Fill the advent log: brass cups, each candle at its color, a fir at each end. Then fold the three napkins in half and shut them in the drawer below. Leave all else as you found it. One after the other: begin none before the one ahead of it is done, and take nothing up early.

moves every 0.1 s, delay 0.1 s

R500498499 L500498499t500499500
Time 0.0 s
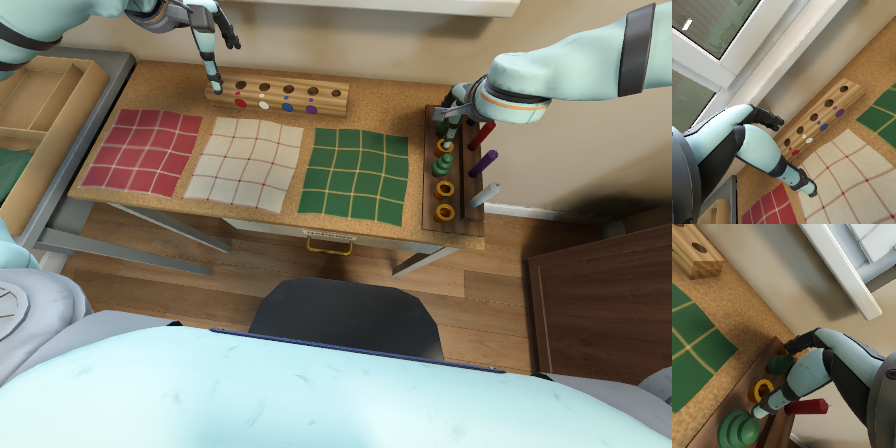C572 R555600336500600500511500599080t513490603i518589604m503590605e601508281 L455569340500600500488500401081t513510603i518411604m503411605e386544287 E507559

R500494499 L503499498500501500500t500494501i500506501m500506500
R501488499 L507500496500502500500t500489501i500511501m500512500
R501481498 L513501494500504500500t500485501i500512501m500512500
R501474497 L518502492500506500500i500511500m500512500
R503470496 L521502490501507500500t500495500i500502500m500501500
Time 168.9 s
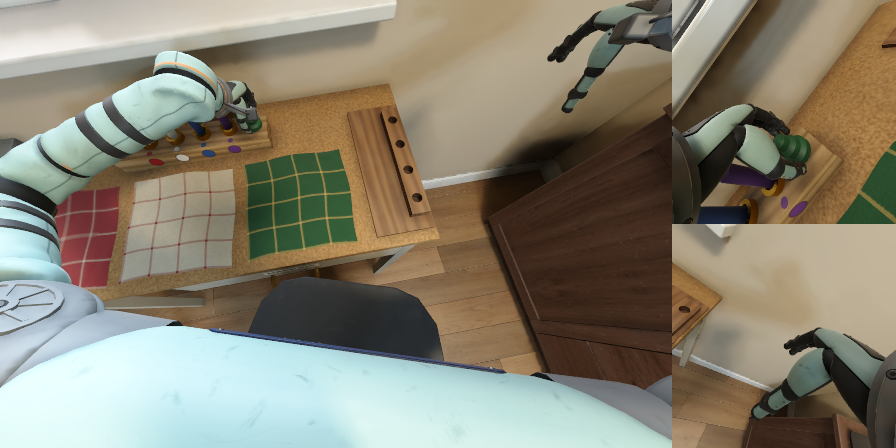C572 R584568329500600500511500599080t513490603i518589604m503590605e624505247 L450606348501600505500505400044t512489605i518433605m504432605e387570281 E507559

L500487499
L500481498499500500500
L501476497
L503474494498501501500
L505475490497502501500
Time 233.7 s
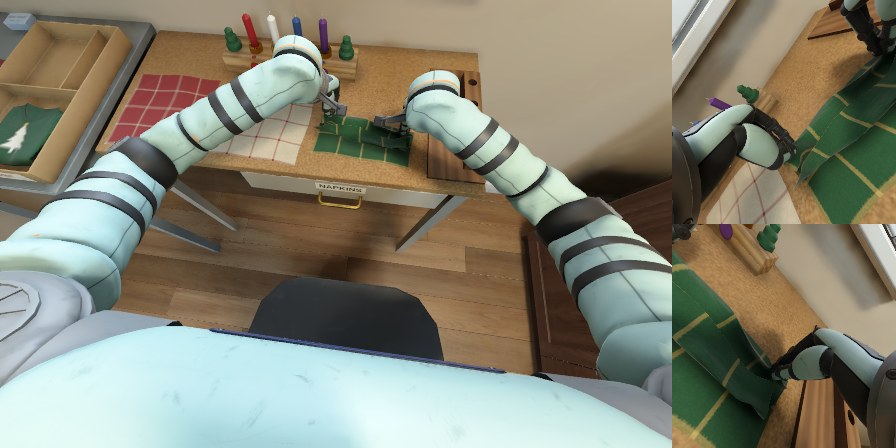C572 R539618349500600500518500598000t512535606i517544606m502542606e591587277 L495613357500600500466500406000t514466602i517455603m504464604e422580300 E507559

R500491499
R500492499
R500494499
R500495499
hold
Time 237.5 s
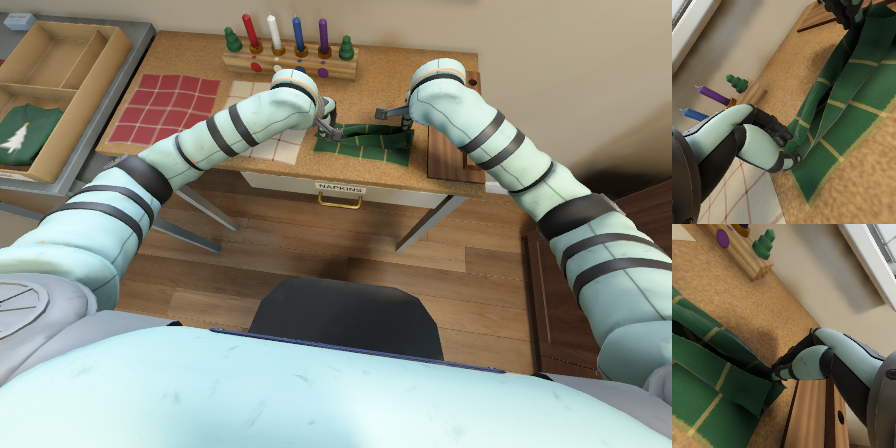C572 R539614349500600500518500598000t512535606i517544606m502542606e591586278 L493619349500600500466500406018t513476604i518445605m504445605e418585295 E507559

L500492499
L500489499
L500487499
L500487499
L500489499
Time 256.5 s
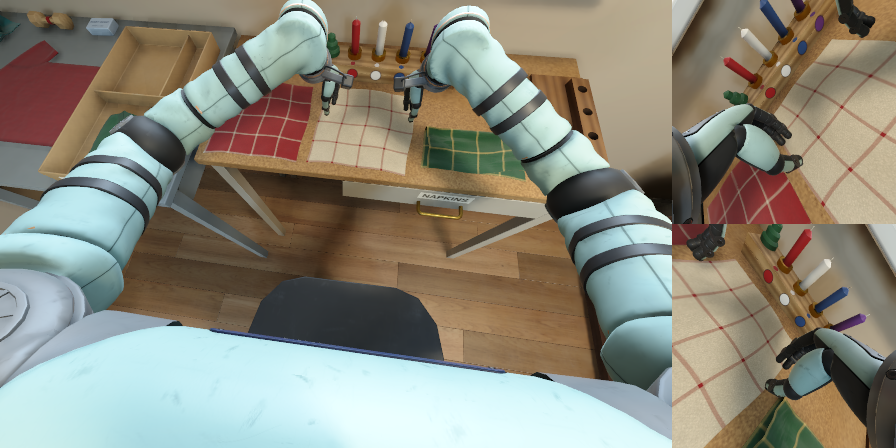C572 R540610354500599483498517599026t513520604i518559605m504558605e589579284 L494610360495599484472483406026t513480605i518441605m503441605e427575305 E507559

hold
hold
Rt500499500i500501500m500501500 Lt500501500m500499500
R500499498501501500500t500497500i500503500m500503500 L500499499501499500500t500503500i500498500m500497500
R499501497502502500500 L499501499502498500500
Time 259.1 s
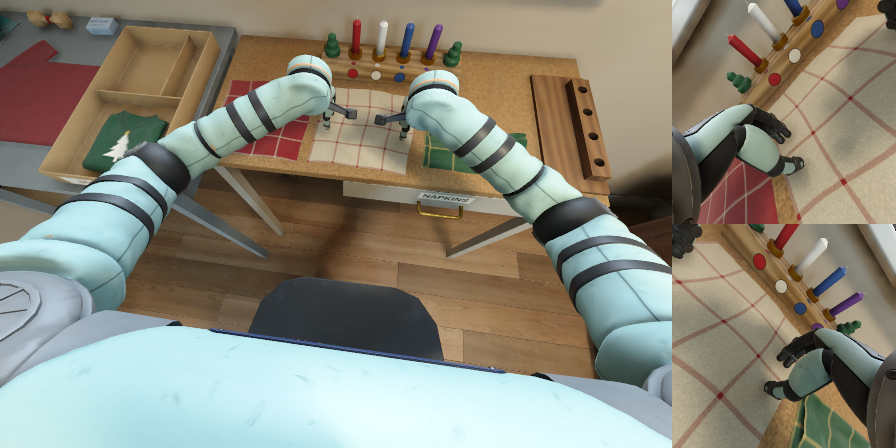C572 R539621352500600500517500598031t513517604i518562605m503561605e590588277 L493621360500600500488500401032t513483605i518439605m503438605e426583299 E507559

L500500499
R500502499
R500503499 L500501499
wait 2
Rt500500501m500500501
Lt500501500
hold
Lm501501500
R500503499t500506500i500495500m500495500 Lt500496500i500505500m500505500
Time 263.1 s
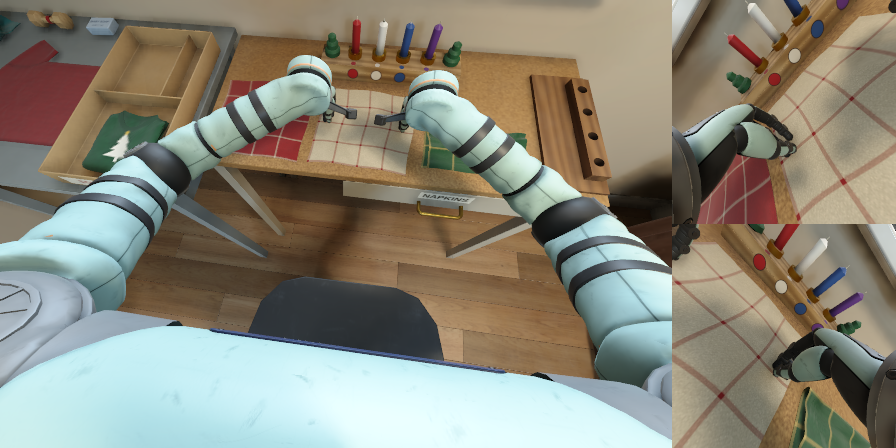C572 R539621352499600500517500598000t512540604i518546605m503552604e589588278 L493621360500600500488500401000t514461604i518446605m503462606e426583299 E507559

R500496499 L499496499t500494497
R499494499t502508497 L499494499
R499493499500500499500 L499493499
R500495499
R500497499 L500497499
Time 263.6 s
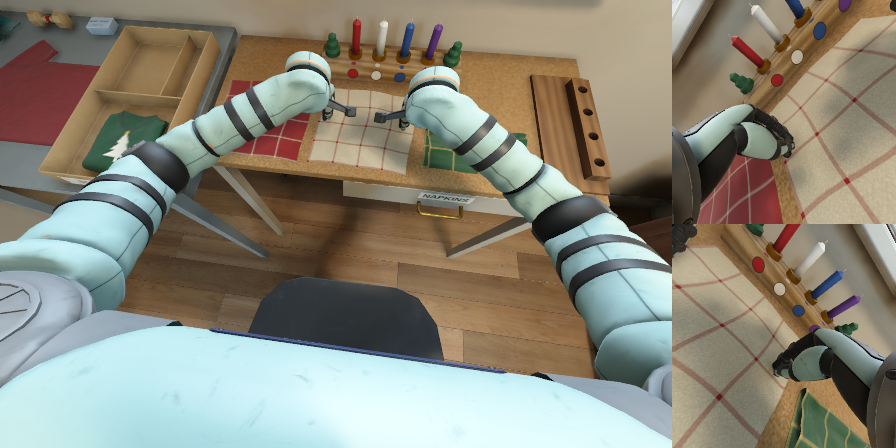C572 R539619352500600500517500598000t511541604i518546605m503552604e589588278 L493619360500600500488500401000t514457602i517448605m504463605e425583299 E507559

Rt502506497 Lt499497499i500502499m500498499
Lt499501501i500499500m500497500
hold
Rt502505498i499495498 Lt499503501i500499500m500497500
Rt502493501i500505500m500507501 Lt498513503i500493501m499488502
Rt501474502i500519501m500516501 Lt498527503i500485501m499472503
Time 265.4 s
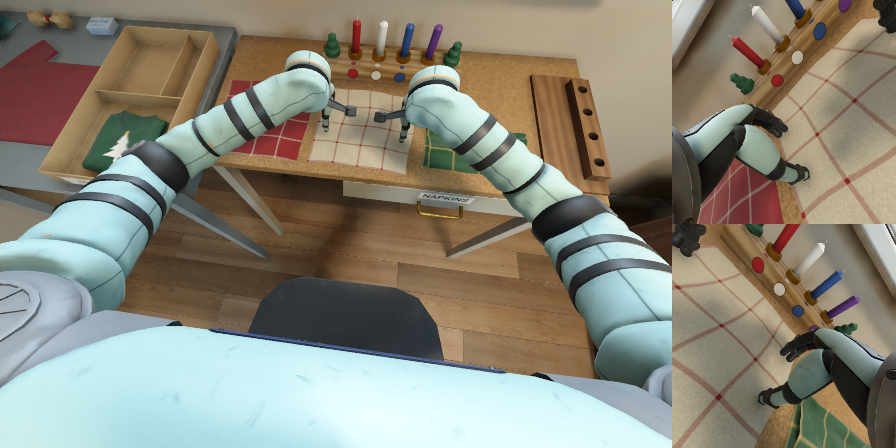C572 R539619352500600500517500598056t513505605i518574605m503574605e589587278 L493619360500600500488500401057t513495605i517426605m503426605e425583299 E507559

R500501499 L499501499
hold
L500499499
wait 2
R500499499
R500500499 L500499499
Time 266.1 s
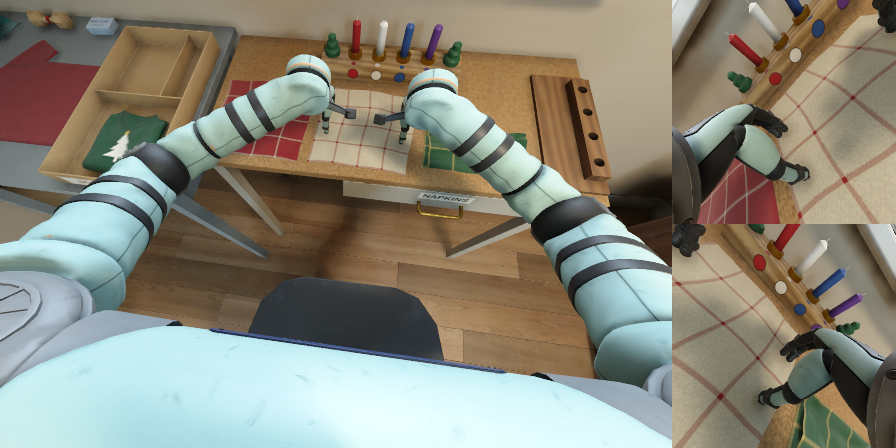C572 R539621352500600500517500598056t513505605i518574605m503574605e589588278 L493621360500600500488500401057t513495605i517426605m503426605e425583299 E507559

R500502499 L500501499
R500503499
R500504498 L500500499
L500501499
L500502499m500501500
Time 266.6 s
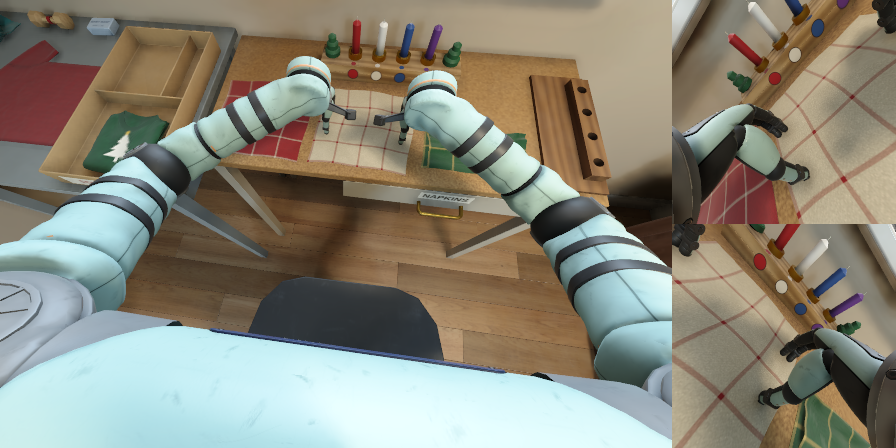C571 R539621352500600500517500598056t513505605i518574605m503574605e589588278 L493621361500600500488500401057t513495605i517426605m503425605e426583300 E507559

Rm501500501
Ri500499500
R500503499
Lm500502501
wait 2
Rt500505500i500494500m500494501 Lt500495500i500506500m500506500
Rt500511500i500489500m500489500 Lt500489500i500511500m500511500
Ri500488500m500488500 Lt500488500i500512500m500512500
Rt500511500i500488500m500500499 Li500512500m501500500
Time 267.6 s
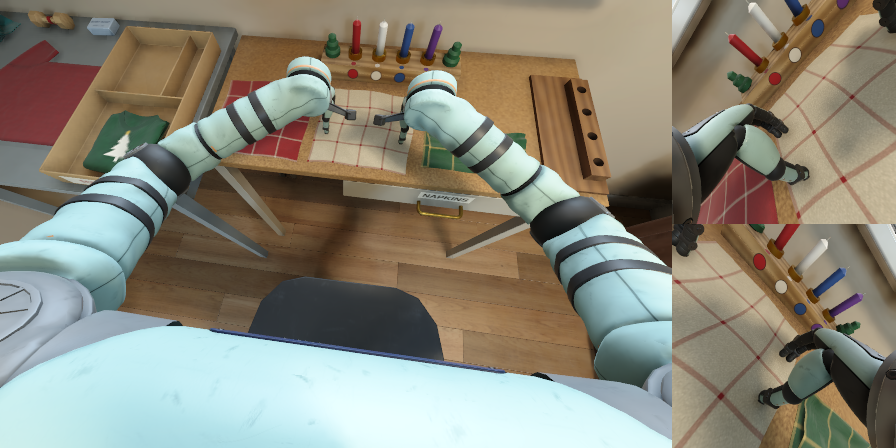C571 R539621353501600501517499598052t513506605i518569605m503573605e589588278 L493621361500600501488501401053t512494605i517431605m503426605e426583300 E507559

Rt500498500i500488500m500502500 Lt500489500i500512500m500497500
Rt500504500i500498500m500498500 Lt501497500i500504500m500503500
Rt501515498i500491497m500492499 Lt501486498i500507498m500509499
Rt502526495i499486495m500488498 L500502500t502476494i500514495m500514498
Rt502529494i499484495m500489498 L500501500t503472492i500515494m500514497
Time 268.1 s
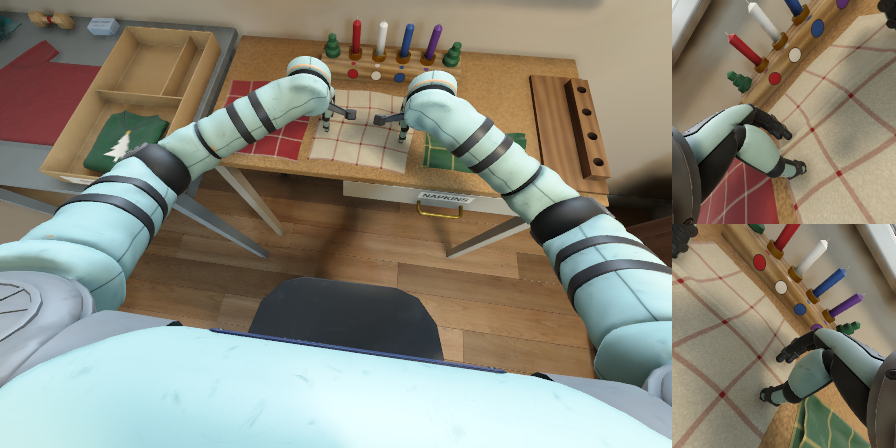C571 R539621353500600501517499598043t512508605i518559605m503570605e589588278 L493621361500600500488500401039t512488605i517443605m503430605e426583300 E507559

Rt503529493i499488496m500491498 Lt502475492i500513496m500511498
Rt502522494i500490498m500491499 L500501500t501486495i500509498m500509499
R500502499i500492498m500492499 Lm500507499
R500503498t501511496i500491497m500493499 L500501498t501492497i499509497m500508499
R500498499t501512495i500489496m500494499 L500498499t499509505i500493503m500494502
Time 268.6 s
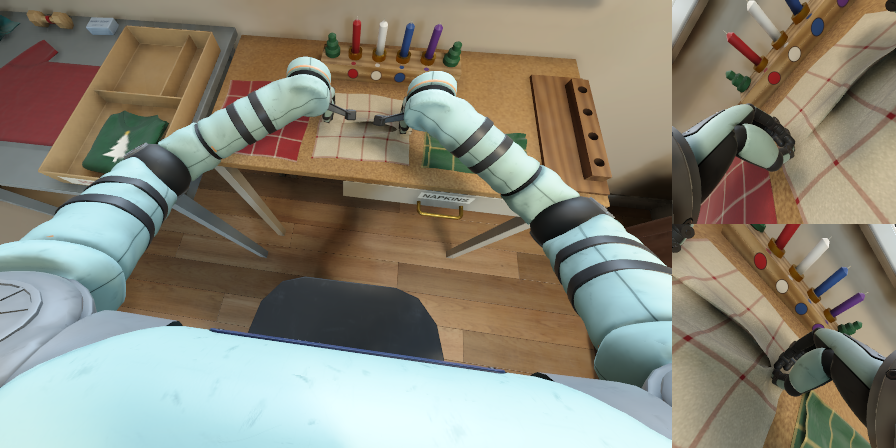C572 R539622352500600500517500598003t514533601i517544602m503554603e589588278 L493622361500600500488500401000t513463599i518457602m503446603e426583299 E507559

Rt501511496i500490497m500494500 Lt500504503i499498502m500497502
Ri499489496 Lt501492498i499505498m500501500
Rt503511496i497488496m500496500 Lt503480491i499512495m501508498
Rt503512495i497487495m500496500 Li499512494
Rt501490505i500510503m500504503 Lt500510503i501493502m500499502
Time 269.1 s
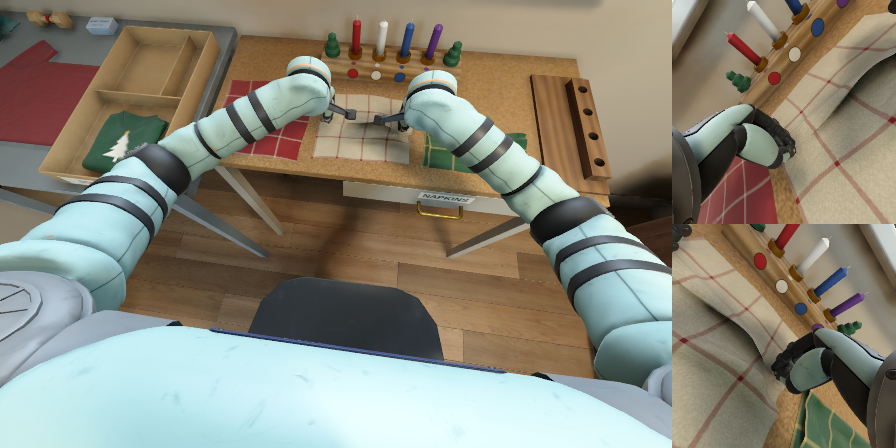C572 R539621352500600500517500598000t512538600i519541603m503547602e589588278 L493621360500600500488500401000t513463601i517456603m503448603e426583299 E507559

Lt501512504i501491502m500498503
Rt502489504i501512502 Lt502513504i503491502
Ri499509501m500503501 Lt501507502i503492502m500499502
Ri499507501 Lt500503501
R500500499t500497501i498505501 Li502496502
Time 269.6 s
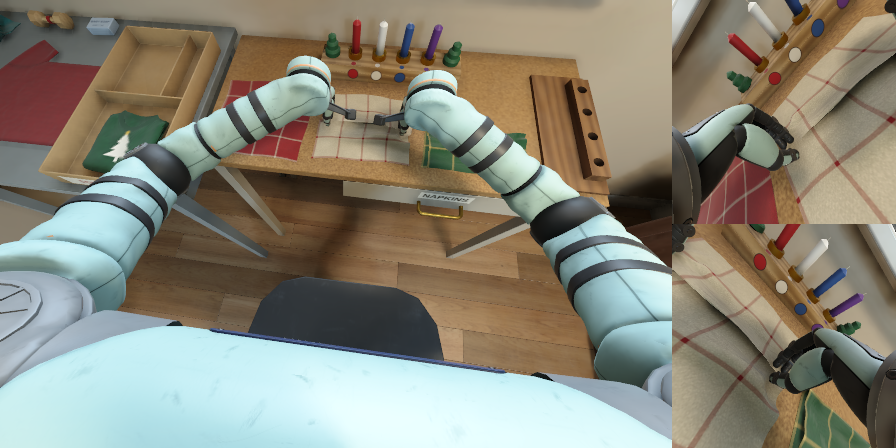C572 R539621352500600500517500598007t512530604i519549605m503550605e589588278 L493621361500600500488500401010t513472604i518449605m504449605e426583299 E507559

Ri499504501 Lm499499501
hold
Rt501497501 Lt500499500m499499501
Li500498501
R500499500 L500499500i500498500
Lm500498500
R500499499i501501500 Li499499500
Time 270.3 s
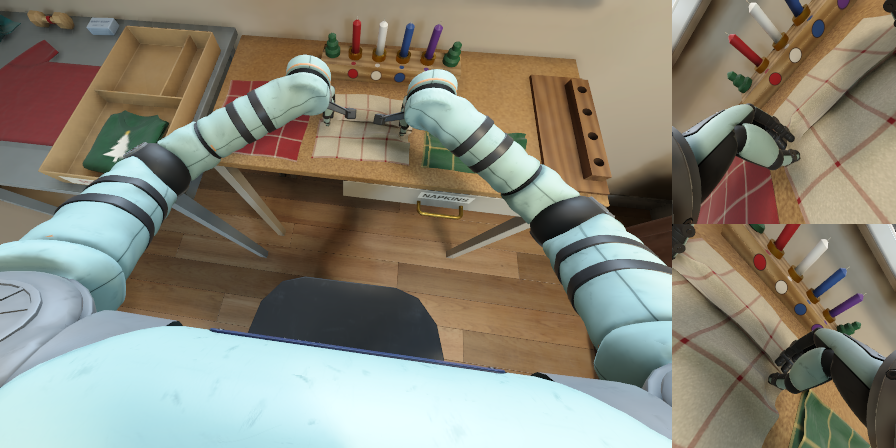C572 R539621352500600500517500598011t513528605i517553605m503551605e589588278 L493621361500600500488500401011t513472605i519448606m503450606e426583299 E507559

Ri501500500 L500499499i499499500
Rt500497500
R500498499i500498500 Lm501499500
Ri500498500
Rt500499500i500498500 Li499500500m501500500
Rt500502500
Rt500499500i500503500m500503500 Lt500503500i500498500m500497500
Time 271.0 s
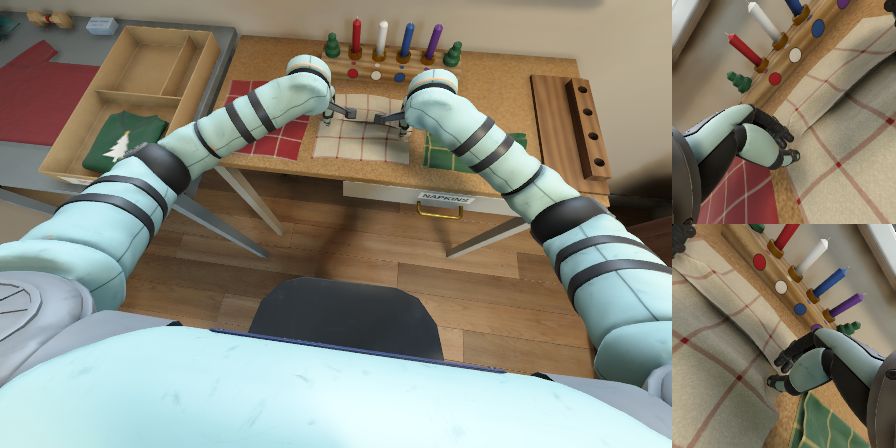C572 R539621352500600500517500598013t513525605i518551606m503551605e589588278 L493621360500600500488500401012t513472605i517448606m504448605e426583299 E507559

R500500499t500493500i500509500m500509500 Lt500508500i500491500m500491500
R499501499t500486500i500514500m500514500 L500500499t500514500i500484499m500484499
Rt500484500i500515500m500514500 L500501499t500516500i500479498m500485500
Rt500483499i500515499m500510500 Lt500514500i500481498m499488500
Rt500486499i500511499 Lt500513499i501487498m499495500
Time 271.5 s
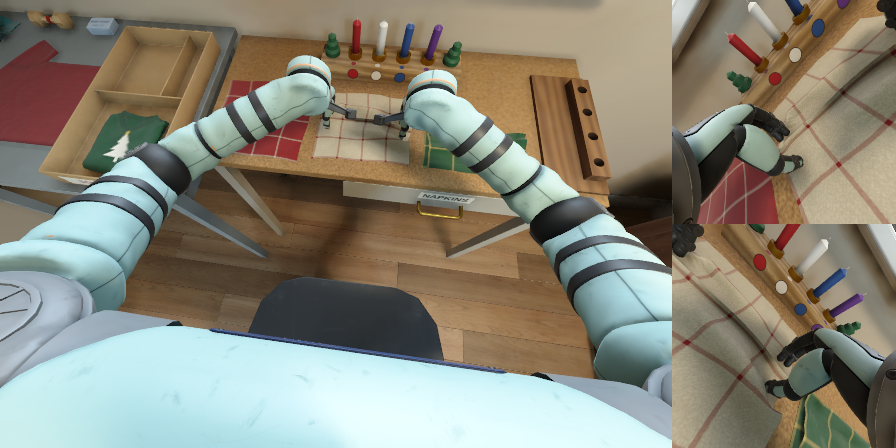C572 R539621352500600500517500598036t513516605i518564605m503565605e589588278 L493621361500600500488500401037t513482604i517431604m504434605e426583299 E507559

R500500499t500489499i500508499 Lt500512499i501496500
Ri500500501 Lt500510499i500505501
Rt500498501i500498501m500501501 Lt500507500i500508502m500498501
Rt500509501i500493501m500499501 Lt500496501m500500501
Rt501519499i500488499m500496499 Lt501485500i500508500m500503500
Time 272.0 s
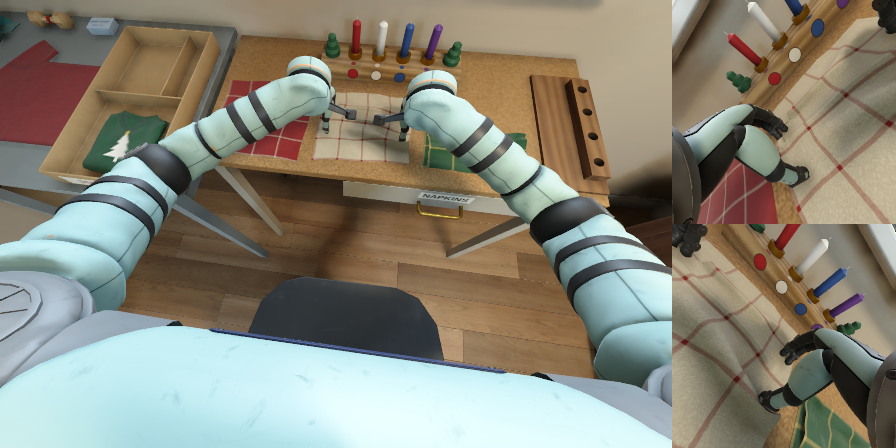C572 R539621352500600500517500598053t513504604i518572605m503567605e589588278 L493621361500600500488500401054t513496604i518428605m503432605e426583299 E507559

Rt502528496i500483498m500493499 Lt501475497i500513499m500506499
Ri500486498m500492499 L499500499t500499500i500502500m500499500
Rt501513498m500493500 Lt500497500i500503500m500503500
R500498499t500502500m500494500 L500499499t500495500i500506500m500505500
Rt499496502i500500501
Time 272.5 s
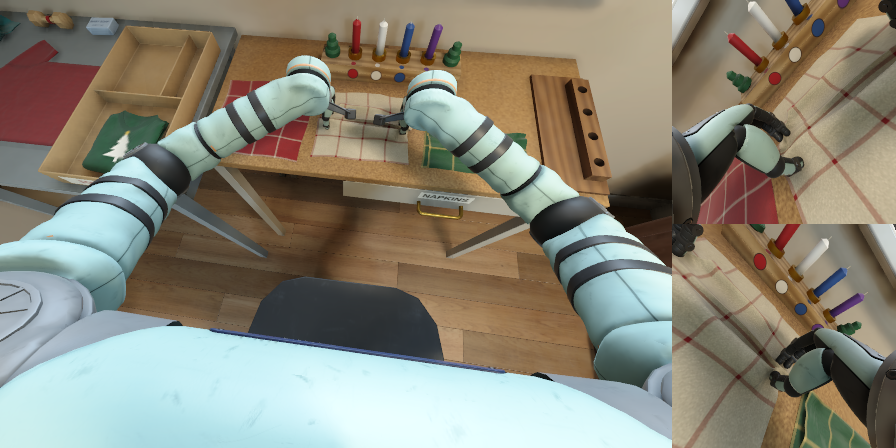C572 R539621352500600500517500598014t514530601i518555604m503559604e589588278 L493621361500600500488500401034t513483604i518437605m503435605e426583299 E507559

Rt499495502m500496500 Lt500495500i500504500
Li500502500m500503500
Rt499497501m500498501 Lt500501500
hold
Rt500498501 Lt500502500
Rm500499500 Li500501500
Lt500502500
Rt500499500
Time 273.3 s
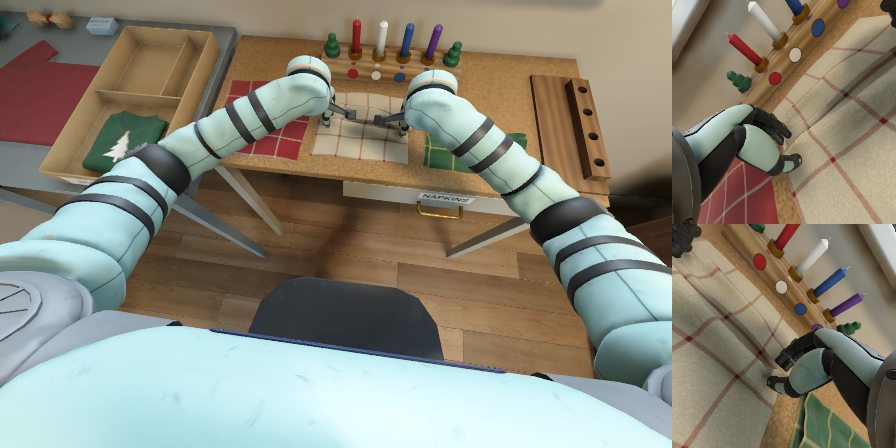C572 R539621352500600500517500598017t513524604i518555605m503554605e589588278 L493621361500600500488500401026t513479604i518440605m503441605e426583299 E507559

hold
L500498499t500501501m500500501
R500497499 L500497499t500501501
R500495499 L500495499t500504501i500497501m500496501
R500492499 L500492499t500509500i500491500m500491500
R500491499t500497500i500503500m500505500 L500491499t500509500i500491500
R500493499t500491500i500509500m500510500 L500493499
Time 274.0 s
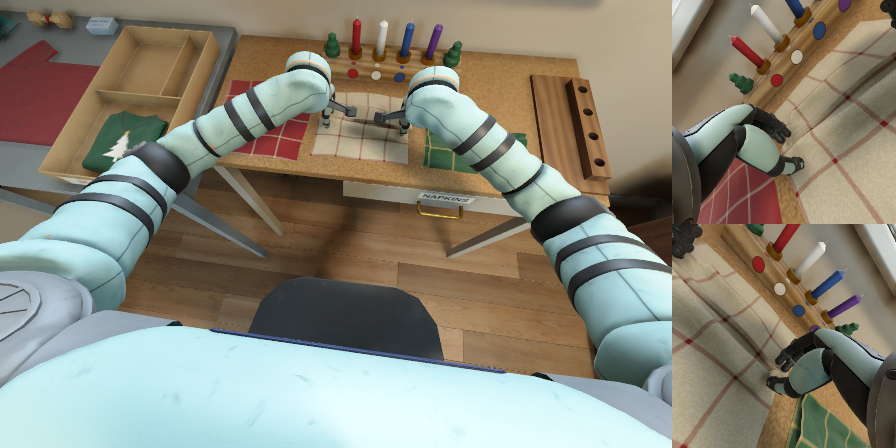C572 R539619352500600500517500598018t513524604i518555605m503553605e589588278 L493619360500600500488500401037t513485605i518436606m503435606e426583299 E507559

R500495499t500487500i500513500m500513500 L500495499
Rm500511500
hold
hold
hold
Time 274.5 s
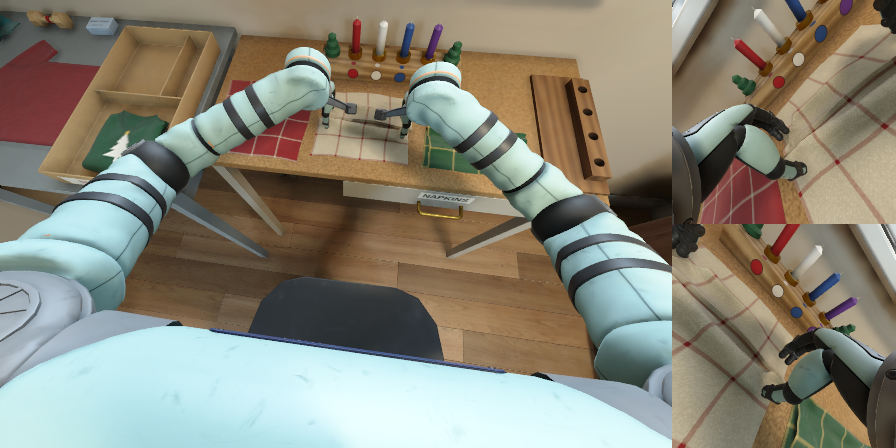C572 R539618352500600500517500598044t513511604i518568605m503568605e589587278 L493618360500600500488500401046t513490605i518432605m503432605e426582300 E507559

R498497498t500500501i500500501 L500497496t500499500i500501500
R496495497m500499500 L500495494
R494493494t500501500 L500493491
R493492491i500499500 L500493488
R494495488 L499495485
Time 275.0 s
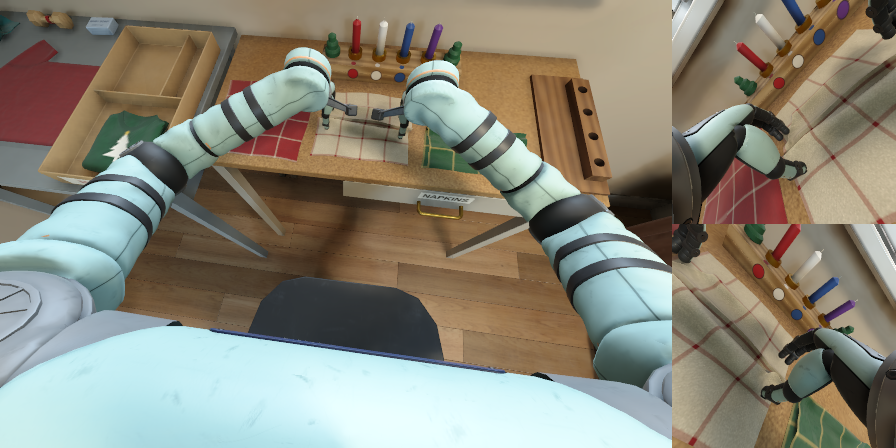C572 R537616350500600500517500598044t513511605i518568606m503568605e588587278 L493616358500600500488500401045t513489605i518432605m503432605e425582299 E507559

R496497484 L499497483
R497499482 L499498482
R498500483 L498500483
R498504486 L498504486500500500500
R499508489 L499507489
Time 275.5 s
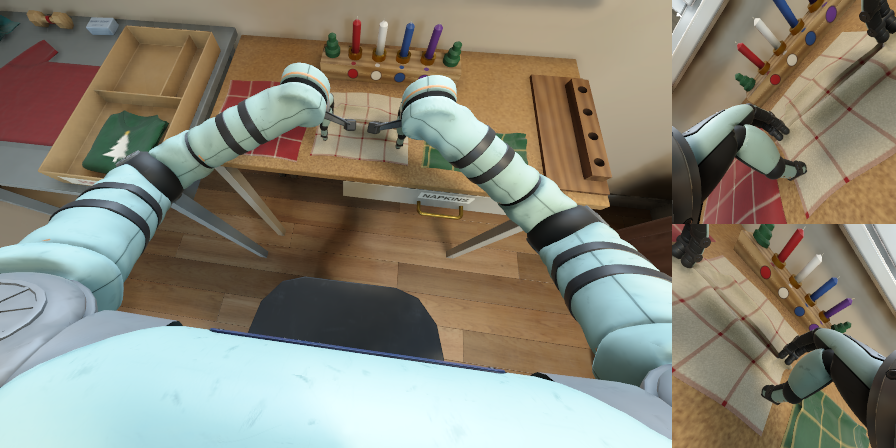C572 R535616342500600500517500598043t513511604i518568605m503567605e589591275 L492616349500600500488500401044t513489605i518432605m503432605e422585297 E507559

R499508493 L499509493
R500508496 L499508496
R500506497 L500506497
R500503498 L500503497
hold
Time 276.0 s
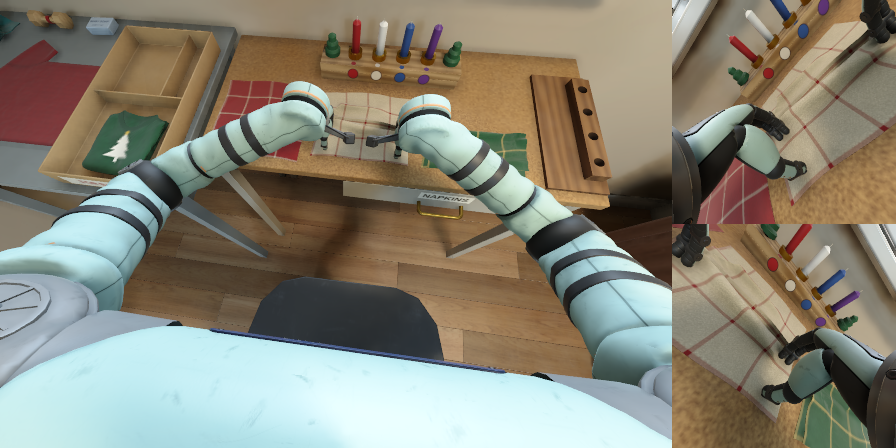C572 R535621340500600500517500598043t513511604i518568605m503567605e590593272 L492621346500600500488500401044t513489605i518432605m503432605e421588294 E507559

R500499499 L500499499
Lm500501500
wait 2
R499499497 L500499497
R499499495 L499499495
R499498493 L499499493t500501500
R499498491e504500498 L499499491
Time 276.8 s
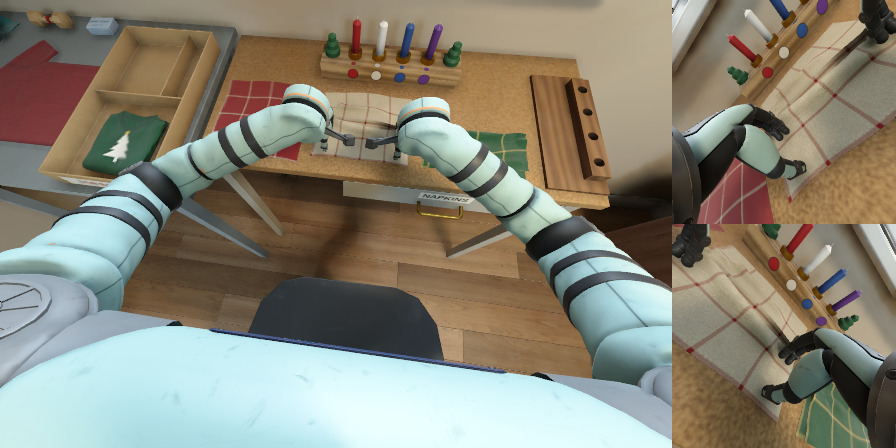C572 R535621339500600500517500598043t513512604i518568605m503568605e590594272 L492621345500600500488500401043t513488604i518432605m503432605e420588294 E507559

R499499490 L499499490t500502500
R499499489 L498499489
R499498489 L498499489
R499498489 L499499489t500503500e497500499
R499499490 L499499490
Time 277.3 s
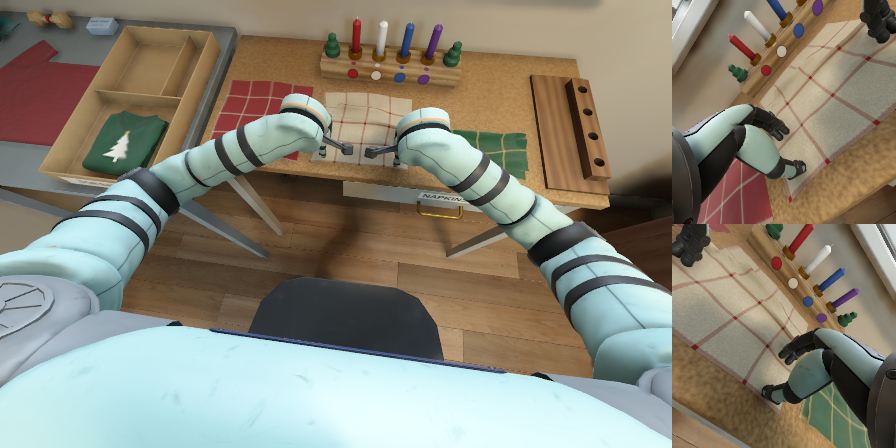C572 R534621334500600500517500598043t513512604i518568605m503568605e591595270 L491621340500600500488500401043t513488604i518432605m503432605e419590292 E507559

R499499493 L499499492
R499498495 L500499495
R499499496 L500499497
R500499498 L500499497
hold
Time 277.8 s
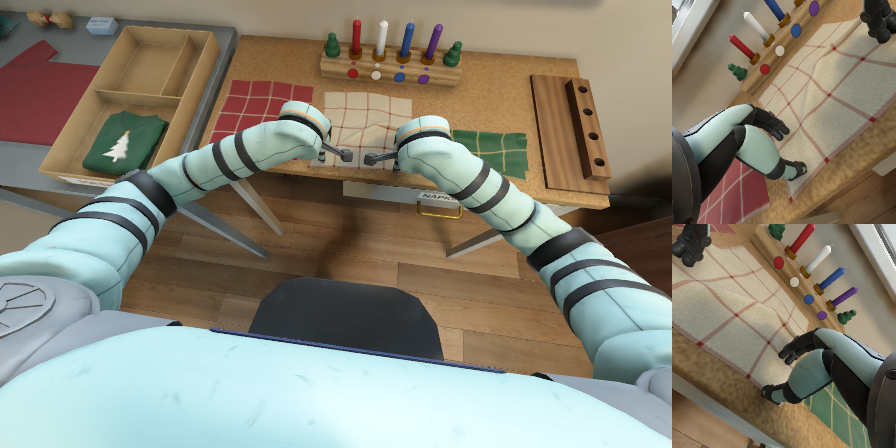C572 R534621330500600500517500598043t513512604i518568605m503568605e591597268 L491621337500600500488500401045t513489604i518432605m503432605e418590291 E507559

hold
hold
R500499498
hold
R500500496 Lm501501500
R499500495
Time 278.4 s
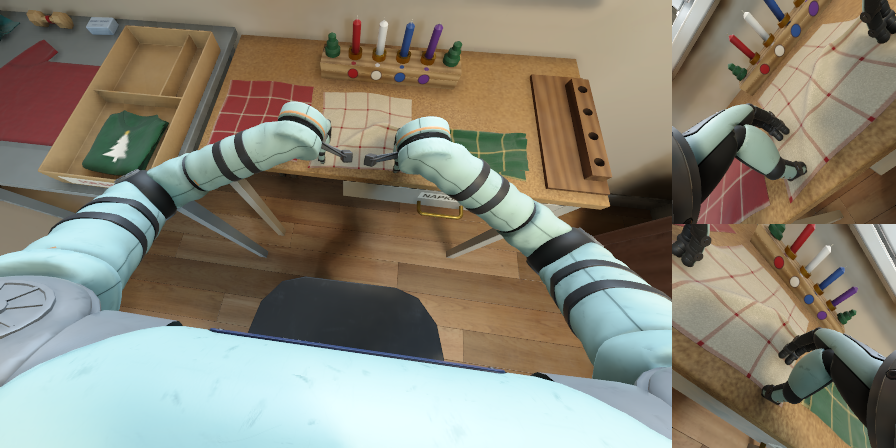C572 R534621330500600500517500598044t513512604i518568605m503568605e591597268 L491621337500600500488500401045t513489604i518432605m503432605e418590291 E507559

R499500494 Lm500502500
R499500493
R499500494
R499500495i500498499
R499500496m501497500
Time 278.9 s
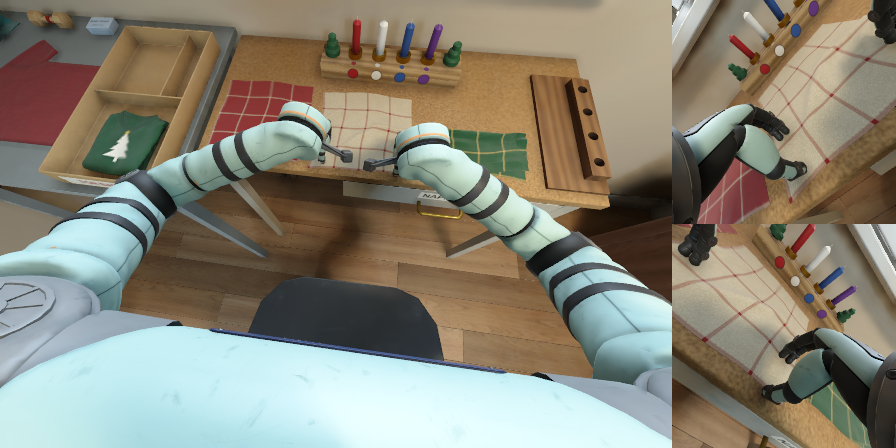C572 R534621328500600501517499598045t513512604i518569605m503570605e591598267 L491621337500600500488500401045t513489604i518432605m503432605e418590291 E507559

R500500497i500498500 Lt500501501
R500500497i500500501m501496500
Rm500495500
Ri500501500 L500499499m500500499
Rm499495500 Lm500499500
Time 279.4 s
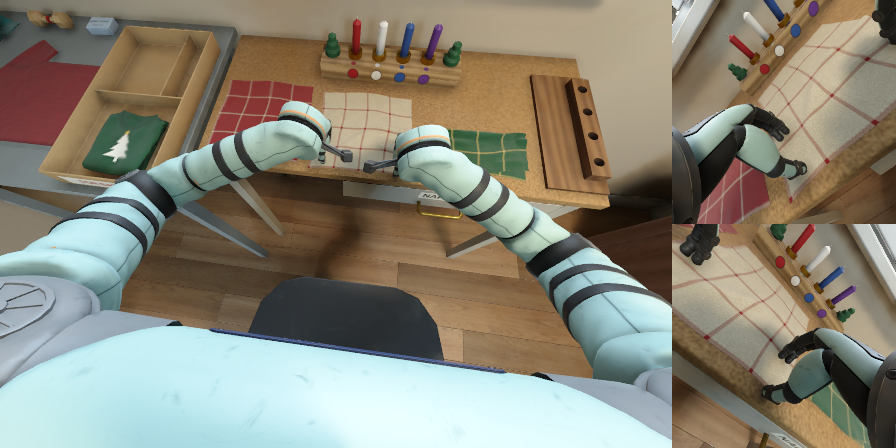C572 R534621327500600501517499598044t513512604i518567606m504569605e591598266 L491621337500600500488500401043t513489605i518432605m503434605e418590291 E507559

hold
R500499499m500495500 L500498499t500501499
R500495500m500495500 L500495500
R500492501 L500492501t500501499
R500489504500500501500m500501500 L500490503
R501489507m500503500 L501490506t500499500
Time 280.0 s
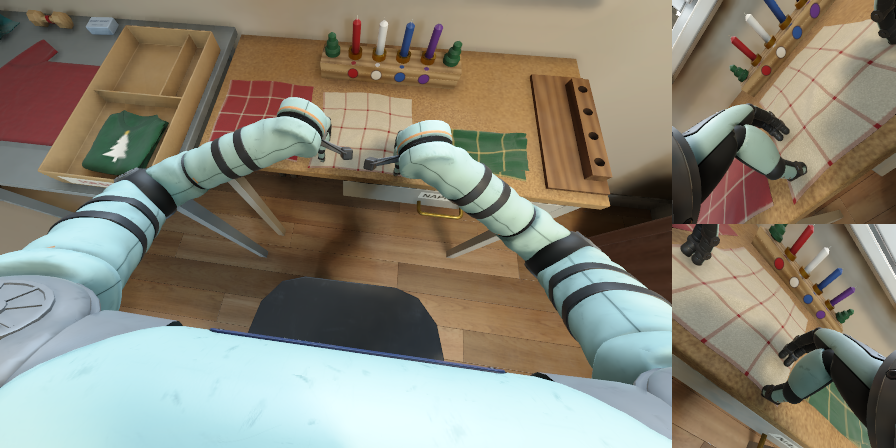C572 R534619328500600500517500598042t513511604i518568605m504564605e591598267 L491619338500600500488500401045t513490604i518432605m503433605e418590292 E507559

R502493513 L501492511t500499500
R503496517m500502500 L502495514
R504497519e501489511 L502497515
R504497519e501489511 L501497516
R504497518e499490510 L501498516
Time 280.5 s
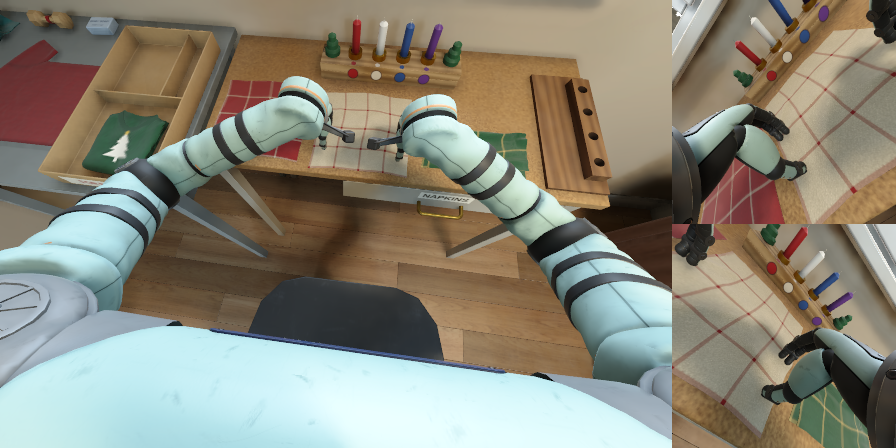C572 R535617337500600500517500599043t513511604i518568605m504567605e590594271 L492617345500600500488500401044t513489604i518432605m503433605e420587295 E507559

R504498518 L502499515
R503499518 L502499515
R503500517 L501500514
R503500514 L501500512
R502500510 L501500508
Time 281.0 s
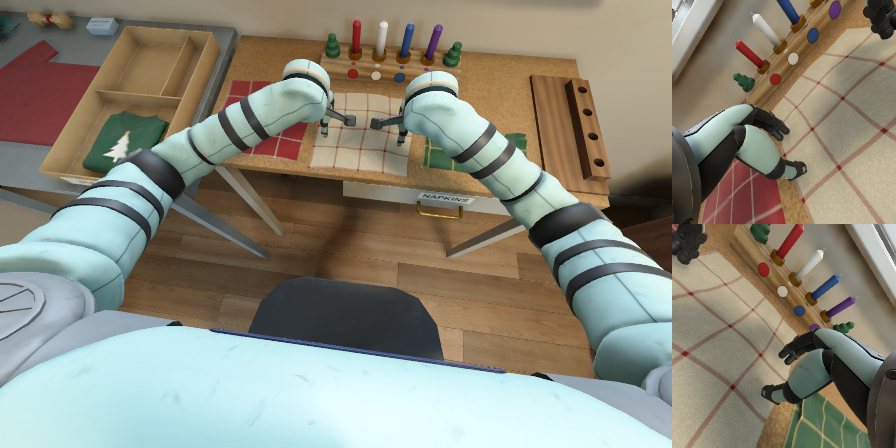C572 R537617347500600500517500598043t513511604i518568605m504567605e589590276 L493617354500600500488500401044t513489604i518432605m503433605e423585297 E507559

R501500506 L500500504
R500499503 L500499502
hold
hold
R500501498t500502500i500498500m500498500 L500500499t500498500i500502500m500502500
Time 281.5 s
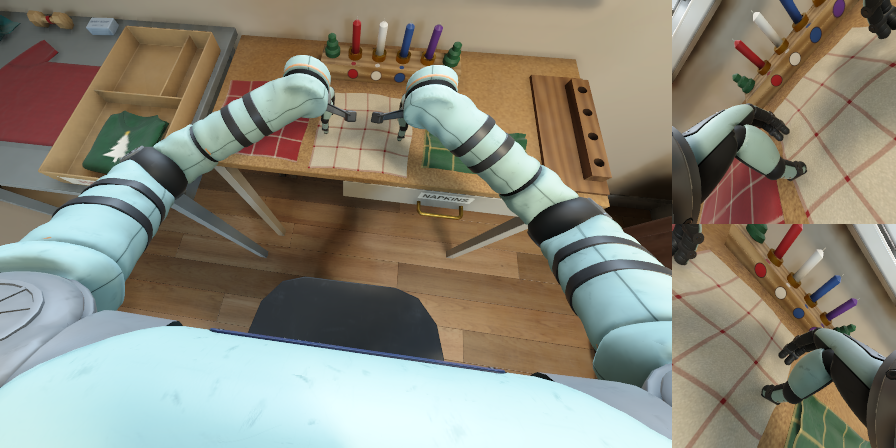C572 R537617350500600500517500599043t513511604i518568605m504567605e588588278 L493618356500600500488500401044t513489604i518432605m503433605e424584298 E507559

R500502498t500503500m500499500 L500502499t500497500m500501500
R500503499t501512499i500493499m500496499 L500504500t501488499i500507499m500504499
R500505499t500501500i500499500m500499500 L499505500t500499500i500501500m500501500
R500505499t500509499i500494499m500496499 L499504499t500491499i500506499m500504499
R500504499t499497501i500500501m500499501 L500503499t499503501i500499501m500501501
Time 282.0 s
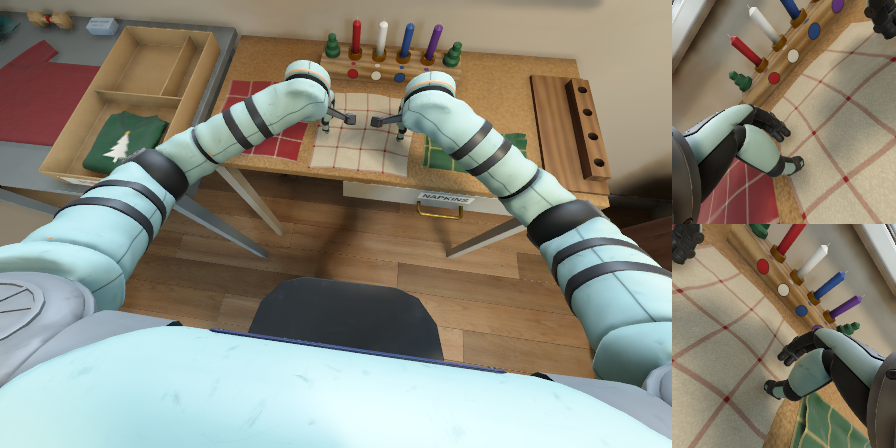C572 R537620350500600500517500599034t513518604i518564605m504565605e588589277 L493620356500600500488500401034t513483604i518437605m503435605e424585298 E507559

R500502499m500499500 L500502499
L500501499
Rt500496500i500502500m500501500 Lt500503500
R500501499t500496500 Lt500503500m500499500
Ri500502500 Lt500504500
Rt500495500 Lt500504500
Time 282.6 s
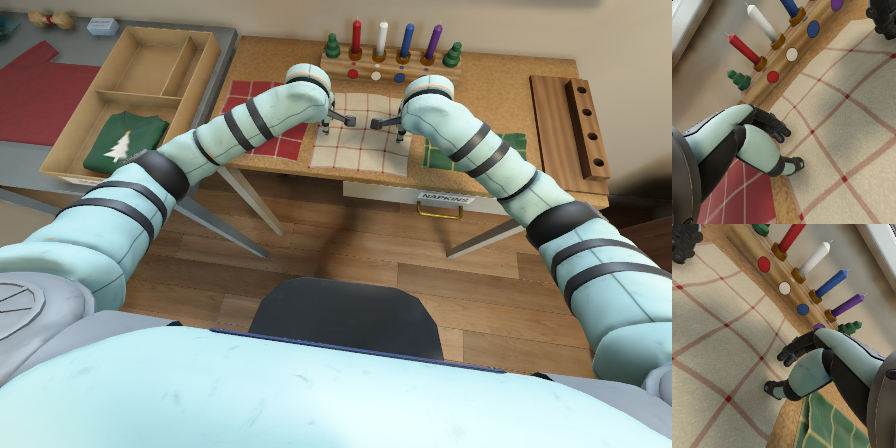C571 R537621350500600500517500599033t513517604i518562605m504563605e588590277 L493621357500600500488500401035t513484604i518437606m503437605e424585298 E507559

Ri500503500 Li500499499
Rt500495500
Rt500495501m500501501 Lt500503500
hold
Rt500502501i500497501m500497501 Lt500497500i500503500m500504500
Rt500504500i500496500m500495500 Lt500496500
Rt500505500i500495500 Lm500504500
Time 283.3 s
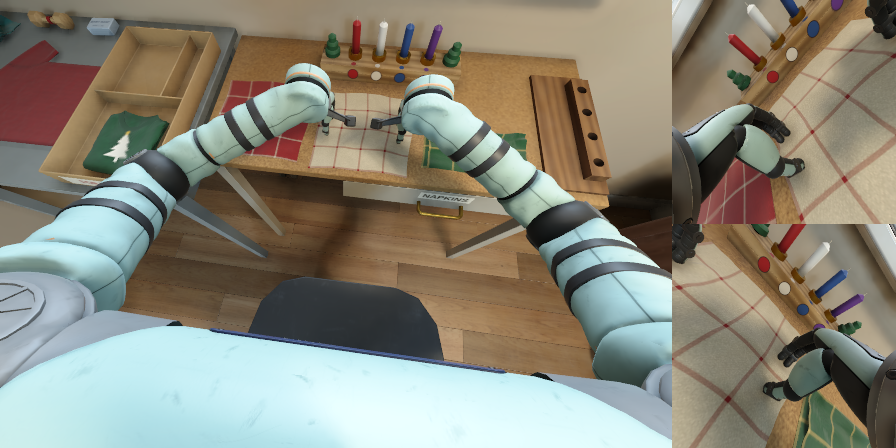C572 R537621350500600500517500599035t513516605i518563606m504563605e588590277 L493621357500600500488500401035t513485604i518437605m503437605e424585298 E507559

Rt500506500i500494500m500497500 Lt500496500i500503501m500505500
Ri500495500m500499500 Lt500496500i500503501m500505500
Rt500506500i500495500 Lt500496500i500504500m500505500
R500501499t500502500i500494500 Lt500496500i500506500m500501500
Rt500501499i500495500 Lt500496500i500506500
